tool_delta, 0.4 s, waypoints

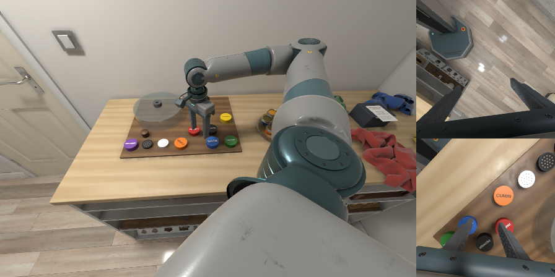R -35 497 481, 1 100 0, -69 0 72, 66. L -520 301 -198, 0 100 0, -63 0 -77, 128. Base. Head -51 49. Camera 573, 0 75 66, 100 0 0

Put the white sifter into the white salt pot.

R637598523500501556500 L500501500500500500500 B500500500
